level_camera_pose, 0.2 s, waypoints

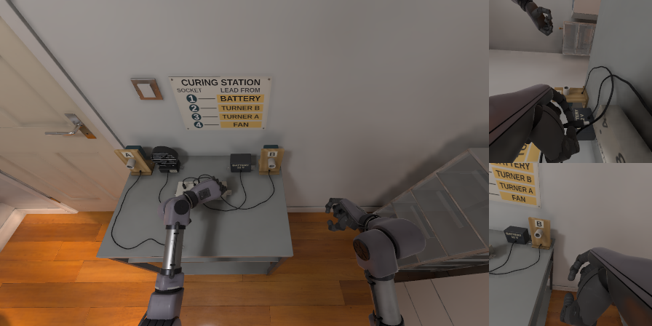R 278 624 222, -41 91 3, 27 9 96, 11, tips 15 28 108, 23 65 110, 5 43 74, -11 40 66, -27 37 60. L -116 701 390, 10 61 79, -97 24 -6, 1, tips 16 -34 108, 22 -55 110, 5 -45 63, -12 -44 55, -28 -40 50. Base. Head 0 54. Camera 1603, 0 81 58, 100 0 0
R569656306459591503527509596011t500500500i500500500m500500500r500500500l500500500 L471675348510561579403524494001t500500500i500500500m500500500r500500500l500500500 B500500500 E500500

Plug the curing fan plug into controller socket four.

R569656306460591503527508596011 L471679353511540591404527500000t502486493i499513492r500501500 E495501
